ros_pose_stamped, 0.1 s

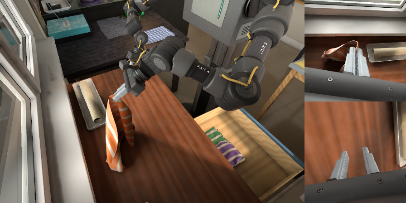R 466 -203 911, 47 16 -87, 88 -3 47, 31. L 684 151 1126, 74 -18 -65, -28 -96 -6, 2. Camera 783 602 1606, -32 -57 -76, -86 51 -1
right_pose: {position: {x: 0.4656, y: -0.2032, z: 0.9106}, orientation: {x: 0.681, y: 0.686, z: 0.228, w: 0.114}}
right_gripper: {position: 0.0309}
left_pose: {position: {x: 0.6837, y: 0.1510, z: 1.1264}, orientation: {x: 0.896, y: -0.142, z: 0.419, w: 0.035}}
left_gripper: {position: 0.0025}

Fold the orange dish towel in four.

right_pose: {position: {x: 0.4656, y: -0.2031, z: 0.9107}, orientation: {x: 0.682, y: 0.686, z: 0.227, w: 0.114}}
left_pose: {position: {x: 0.6753, y: 0.1466, z: 1.1460}, orientation: {x: 0.877, y: -0.209, z: 0.433, w: 0.002}}
left_gripper: {position: 0.0000}
